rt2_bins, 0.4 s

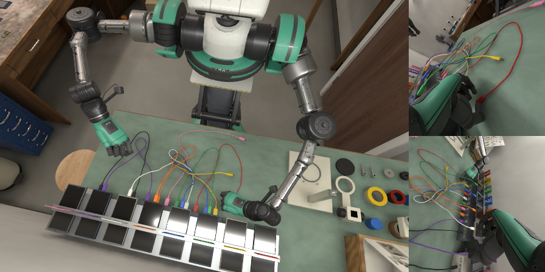R 483 -287 235, 35 -16 -92, 42 91 1, 15, tips 17 26 106, 18 68 108, 6 43 74, -10 40 66, -22 39 60. L 551 135 14, 13 -10 -99, 42 91 -4, 12, tips 17 -28 107, 18 -66 108, 7 -44 75, -10 -40 66, -22 -39 59. Base. Camera 671 56 909, -41 -9 -91, -20 98 0

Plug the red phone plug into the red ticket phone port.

0 128 128 128 128 128 128 216 128 128 128 128 128 128 128 128 128 128 128 128 128 128 128 127 129 113 128 127 127 224 128 128 128 128 128 128 128 128 128 128 128 128 128 128 128 128 128 128
